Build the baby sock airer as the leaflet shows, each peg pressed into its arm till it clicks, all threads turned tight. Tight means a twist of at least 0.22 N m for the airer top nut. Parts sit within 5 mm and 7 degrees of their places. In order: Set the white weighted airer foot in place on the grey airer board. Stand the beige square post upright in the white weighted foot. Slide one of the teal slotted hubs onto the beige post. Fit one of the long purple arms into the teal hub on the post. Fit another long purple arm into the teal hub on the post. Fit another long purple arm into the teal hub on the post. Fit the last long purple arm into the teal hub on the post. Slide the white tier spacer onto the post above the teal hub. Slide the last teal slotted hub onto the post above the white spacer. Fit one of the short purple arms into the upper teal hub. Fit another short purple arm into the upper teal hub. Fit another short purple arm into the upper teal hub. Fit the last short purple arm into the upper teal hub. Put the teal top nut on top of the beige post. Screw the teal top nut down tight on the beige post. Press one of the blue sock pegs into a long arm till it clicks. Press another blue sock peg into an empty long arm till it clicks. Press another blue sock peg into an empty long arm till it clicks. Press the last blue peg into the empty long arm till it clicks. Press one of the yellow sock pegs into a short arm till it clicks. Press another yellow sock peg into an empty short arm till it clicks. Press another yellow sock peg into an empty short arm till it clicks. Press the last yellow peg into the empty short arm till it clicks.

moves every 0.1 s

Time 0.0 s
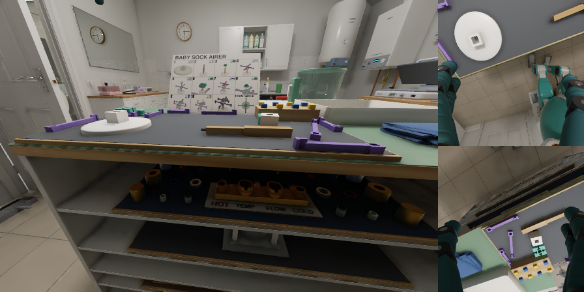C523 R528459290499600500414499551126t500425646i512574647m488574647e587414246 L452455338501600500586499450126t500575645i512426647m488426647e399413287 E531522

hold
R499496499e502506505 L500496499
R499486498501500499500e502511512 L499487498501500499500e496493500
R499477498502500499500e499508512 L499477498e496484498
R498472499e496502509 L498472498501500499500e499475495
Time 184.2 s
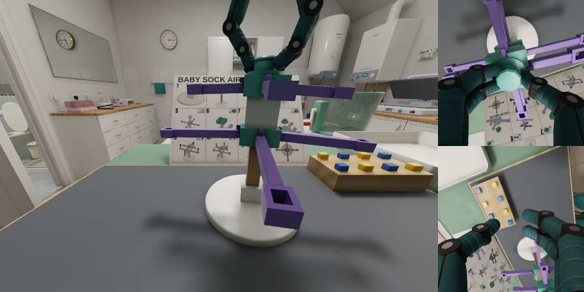C521 R596473310500600500471500404027t500477645i512522647m488522646e627446249 L516488307501600498409502542023t500520645i512480646m488480646e447423278 E500520

L501500500501557499500
L501500499501558499500
L500500499500558499500
L500500500500557499500e498510506
L500500500500557499500
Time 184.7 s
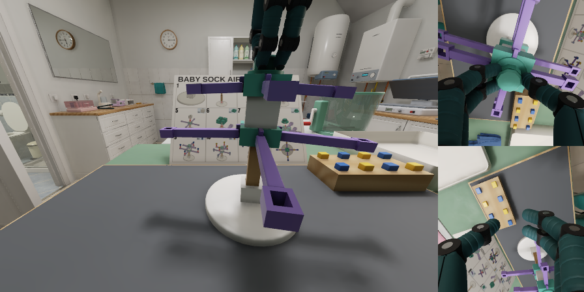C521 R596473310500600500471500404027t500477645i512522647m488522646e627446249 L516488307502600498504501600023t500520645i512480646m488480646e445429282 E500520

L500500500501558500500
L501500500501558499500
L501500499500558499500
L501500500500557499500
L501500500501557499500
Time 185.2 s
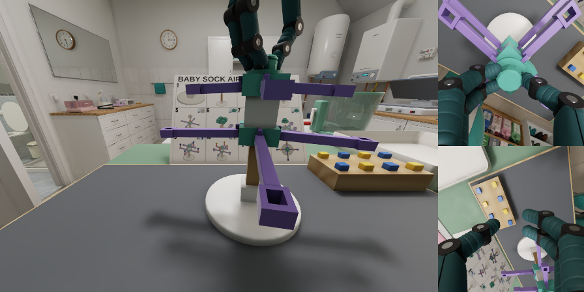C521 R596473310500600500471500404027t500477645i512522647m488522646e628446249 L516488307501600498590500544022t500520645i512480646m488480646e445436285 E500520

L500500500501558499500
L500500500501558499500
L500500500500558499500e499507502
L501500499500558499500
L501500499500557499500
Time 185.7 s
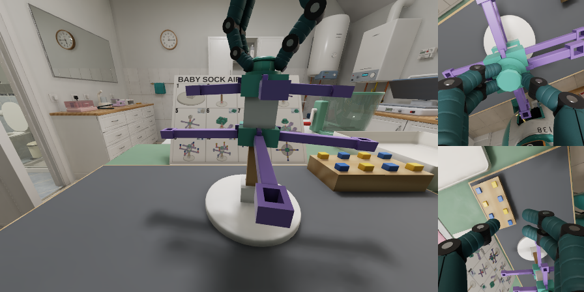C521 R596473310500600500471500404027t500477645i512522647m488522646e627446249 L516488307501600499581499441022t500520645i512481646m488480646e445441287 E500520

L501500500500557499500
L500500500500558499500
L500500500500558499500
L500500500500557499500
L500500500500557499500
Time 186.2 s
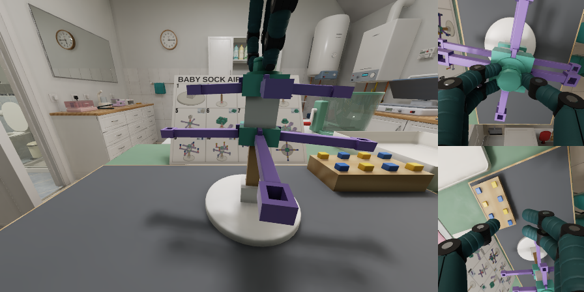C521 R596473310500600500471500404027t500477645i512522647m488522646e627446249 L516488307501600499498499400022t500520645i512481646m488480646e445446288 E500520

L501500500500558499500
L501500500500558500500
L500500500500554500500
L500500500500534499500
hold
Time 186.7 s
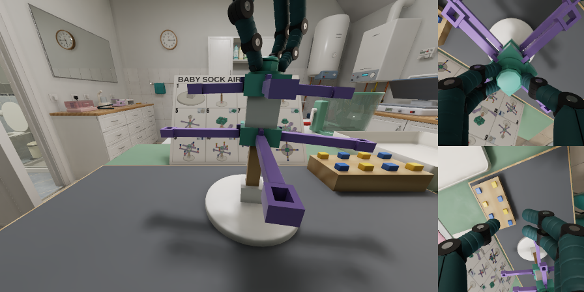C521 R596473310500600500471500404027t500477645i512522647m488522646e627446249 L516488307501600498418500443022t500520645i512480646m488480646e446449289 E500520

hold
L501500500501500500500
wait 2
Lt500482493i500514496m500513496
Lt500494498i500505499m500505499
Lt500501500i500499500m500499500
L500499500t500502500i500498500m500498500
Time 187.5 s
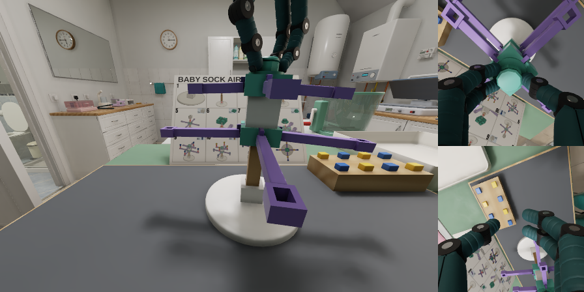C521 R596473310500600500471500404027t500477645i512522647m488522646e627446249 L516488307501600499417500444026t500522645i512479647m488479646e446449289 E500520

Lt500503500i500497500m500497500
Lt500503500i500496500m500496500
L500500500t500508500i500493500m500492500
Lm500494500
Li500495500
hold
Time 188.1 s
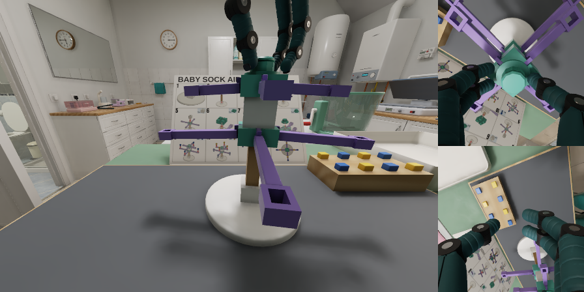C521 R596473310500600500471500404027t500477645i512522647m488522646e627446249 L516488307501600499417500444042t500530646i512471647m488471646e446449289 E500520

Lm500499500
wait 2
L501499501
L502499501500496500500
L502500500500476500500
L501500500499455500500
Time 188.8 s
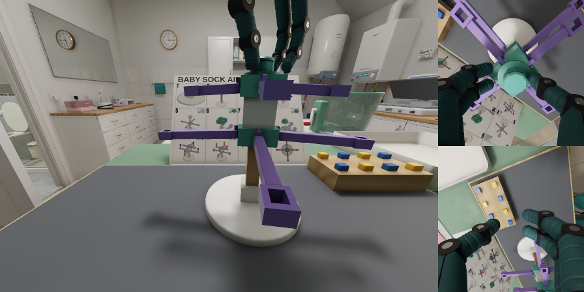C521 R596473310500600500471500404027t500477645i512522647m488522646e627446249 L517488307501600499427500432044t500531645i512470647m488470646e446449289 E500520

L500500500499445500500e498491498
L499500501500443501500
L500499500500442501500
L500499500499442500500
L500500500499443500500
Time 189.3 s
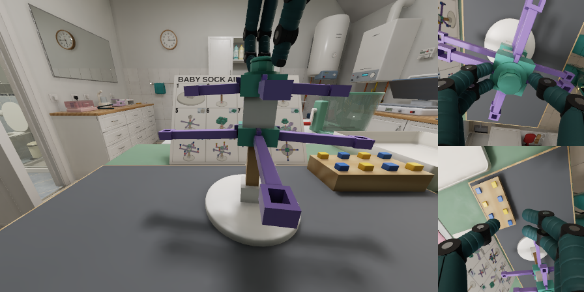C521 R596473310500600500471500404027t500477645i512522647m488522646e627446249 L517488307502600498523498403044t500531645i512470647m488470646e445444288 E500520

L500501500500443501500
L500500500500442501500
L500499500499442500500
L499500500499443500500e500489497
L500500500500443501500
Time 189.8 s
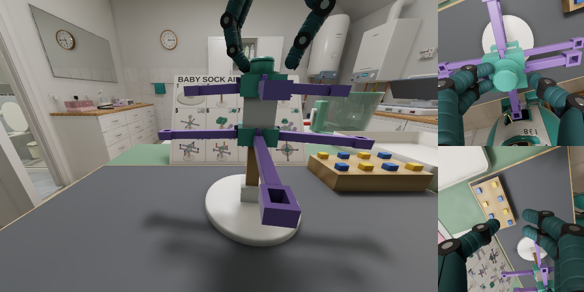C521 R596473310500600500471500404027t500477645i512522647m488522646e627446249 L517488307502600498597498474044t500531645i512470647m488470646e445440286 E500520

L500500500500442501500
L500500500499442500500
L500500500499443501500
L500500500500443501500
L500500500500443501500
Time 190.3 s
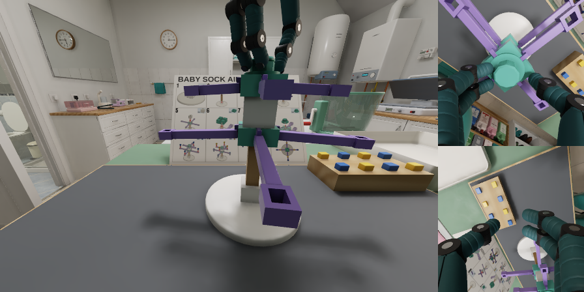C521 R596473310500600500471500404027t500477645i512522647m488522646e627446249 L517488307501600499568500573044t500531645i512470647m488470646e445435284 E500520

L499500500499442500500e501486494
L500499500499442500500
L500499500500443501500
L500501500500443501500
L500500500499443501500
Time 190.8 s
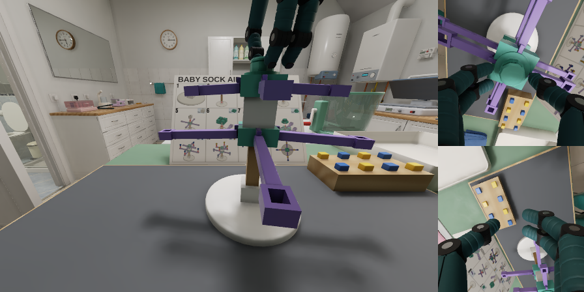C521 R596473310500600500471500404027t500477645i512522647m488522646e627446249 L517488307501600499468501595044t500531645i512470647m488470646e446428281 E500520

L500500500499442500500
L500500500500442501500
L499500500500443501500
L500501500499447500500
L500501501499466500500
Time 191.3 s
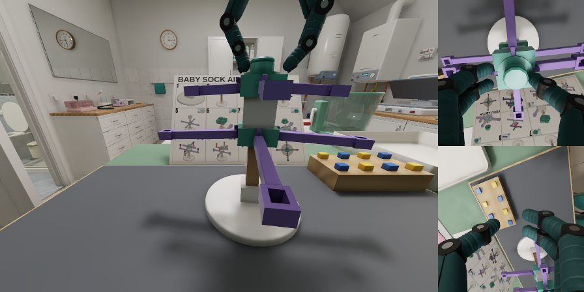C521 R596473310500600500471500404027t500477645i512522647m488522646e627446249 L517488307501600498402502519044t500531645i512470647m488470646e448422277 E500520

hold
hold
L499500499500500500500
hold
L500500500
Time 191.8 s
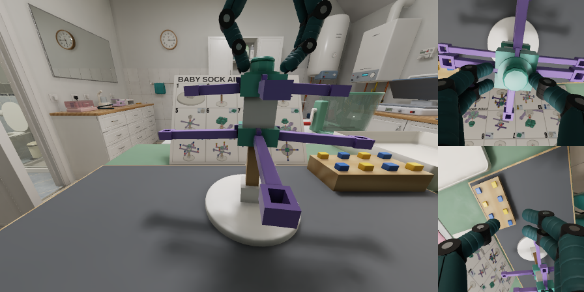C521 R596473310500600500471500404027t500477645i512522647m488522646e627446249 L517488307502600498400502508044t500531645i512470647m488470646e448421277 E500520

hold
L498500500
L495500499
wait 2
L500500500
hold
Lt500496500i500505500m500504500
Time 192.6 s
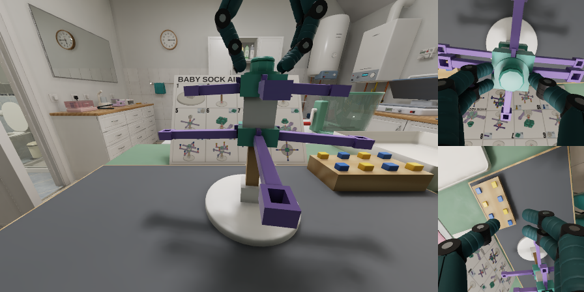C521 R596473310500600500471500404027t500477645i512522647m488522646e627446249 L515488307501600498400502508044t500531645i512470647m488470646e447421277 E500520

Lt500495500m500505500
Lt500495500i500505500
Lt500495500i500505500m500505500
Lt500495500i500505500m500505500
Lt500495500i500505500
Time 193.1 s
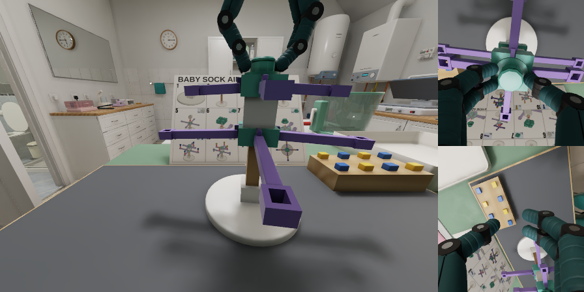C521 R596473310500600500471500404027t500477645i512522647m488522646e627446249 L515488307501600498400502508030t500524645i512477647m488477646e447421277 E500520

Lt500495500i500505500m500504500
Lt500500499i500506500m500505500
Lt500495498i500504498m500504499
Lt500485494i500510496m500510497
Lt500475490i500515494m500515494
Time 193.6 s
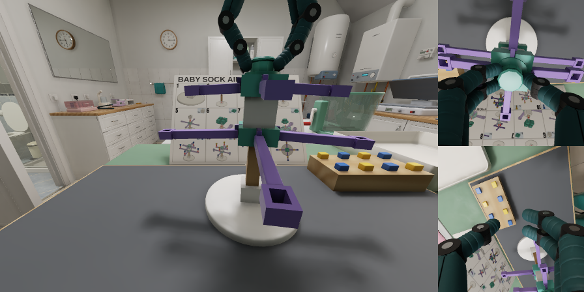C521 R596473310500600500471500404027t500477645i512522647m488522646e627446249 L515488307501600498400502508024t500522645i512481646m488480646e447421277 E500520

Lt500475489i500517493m500517493
L500499500500504500500i500518493m500518493
L500500500501523500500
L500500500501544499500
L500500500500555499500
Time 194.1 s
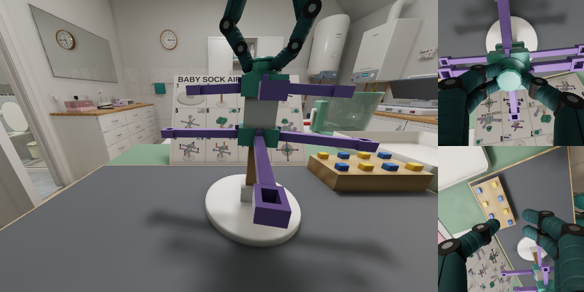C521 R596473310500600500471500404027t500477645i512522647m488522646e627446249 L515488307501600499405502532022t500520645i512481646m488480646e446423278 E500520

L500500500500556500500
L501500500501556499500e498510506
L501500500501557499500
L500500500500557499500
L500500500500556500500
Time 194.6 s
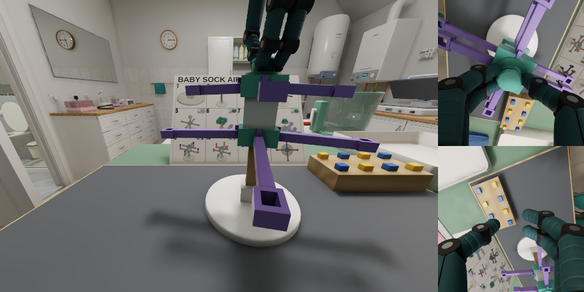C521 R596473310500600500471500404027t500477645i512522647m488522646e627446249 L515489307502600498491502600022t500520645i512481646m488480646e444430282 E500520

L500500500501556500500
L501500500501557499500
L500500499500557499500
L500500499500556499500
L501500500500556499500
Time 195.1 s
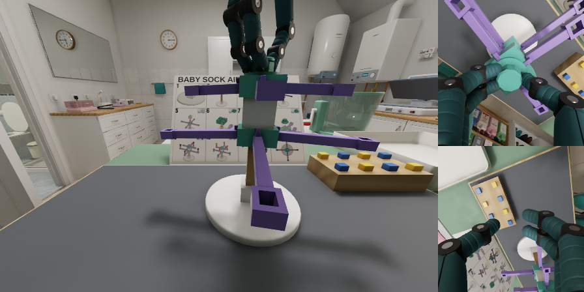C521 R596473310500600500471500404027t500477645i512522647m488522646e627446249 L515489307501600498582500557022t500520645i512481646m488480646e443437285 E500520

L501500500501557499500e500507503
L500500500501557499500
L500500500501553499500
L500499500500533499500
hold
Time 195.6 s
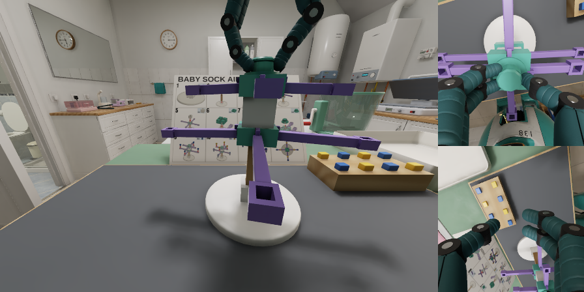C521 R596473310500600500471500404027t500477645i512522647m488522646e627446249 L515488307501600499595498470022t500520645i512481646m488481646e444440287 E500520

L500500500500502500500
hold
hold
L500499500500516499500
L500499500500533499500
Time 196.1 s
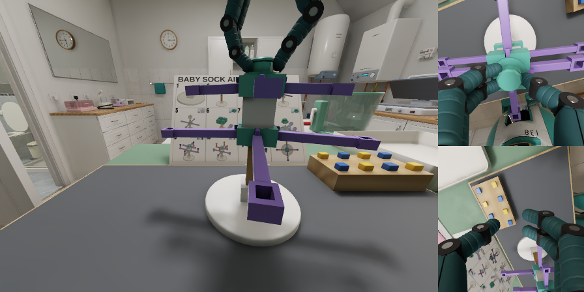C521 R596473310500600500471500404027t500477645i512522647m488522646e627446249 L515489307501600499591498460022t500520645i512481646m488481646e444441287 E500520

L500500499500539499500
L500500499500537499500
L500500500500523500500
L500500500500509500500
hold
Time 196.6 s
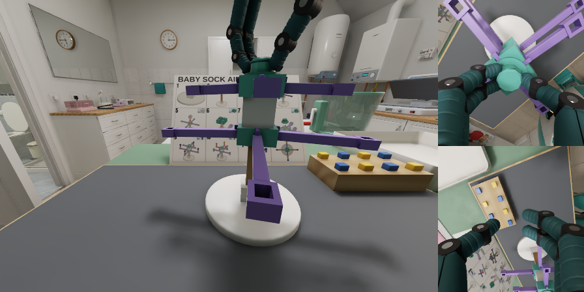C521 R596473310500600500471500404027t500477645i512522647m488522646e627446249 L515489307501600499561498421022t500520645i512481646m488481646e444443288 E500520

hold
L500500500500515500500
L500500500500528500500
L501500500500521500500
hold
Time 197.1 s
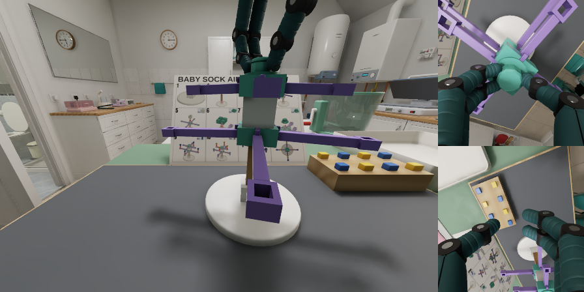C521 R596473310500600500471500404027t500477645i512522647m488522646e627446249 L515489307501600499539499408022t500520645i512481646m488481646e444444288 E500520

hold
L500500500499511499500
L500499500499519499500
L500500500500514500500
hold
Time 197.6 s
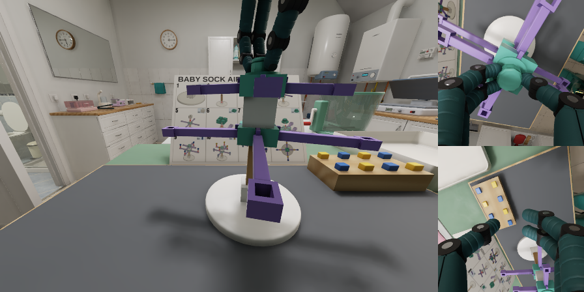C521 R596473310500600500471500404027t500477645i512522647m488522646e628446249 L515489307501600499521498402021t500520645i512481646m488482646e444445288 E500520

hold
hold
L501500500500508500500
L501500500500514500500
L500500500500510499500
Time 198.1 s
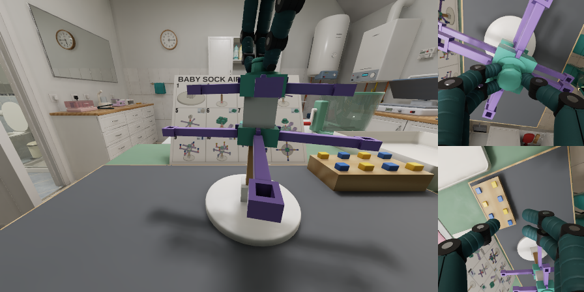C521 R596473310500600500471500404027t500477645i512522647m488522646e628446249 L515489307501600499511499401021t500520645i512481646m488482646e444446288 E500520

hold
hold
hold
L501500500500508500500
L501500500500514500500
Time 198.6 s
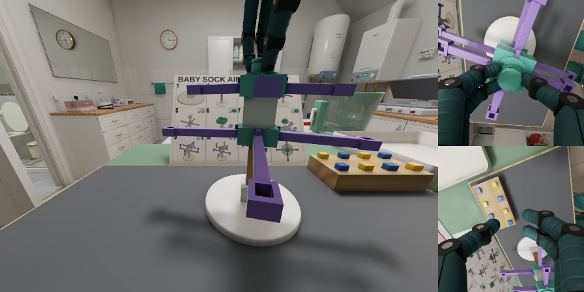C521 R596473310500600500471500404027t500477645i512522647m488522646e628446249 L515489307502600499505499400021t500520645i512481646m488482646e444446288 E500520

L501500500500510500500
hold
L501500500500502500500
hold
hold
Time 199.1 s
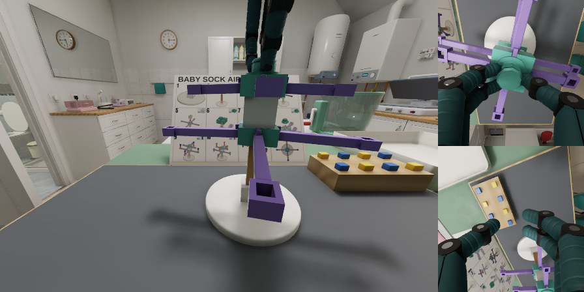C521 R596473310500600500471500404027t500477645i512522647m488522646e628446249 L515489307502600499497499400022t500520645i512480646m488482646e444446288 E500520

L501500500500512500500
L501500500500520500500
L501500500500516500500
hold
hold
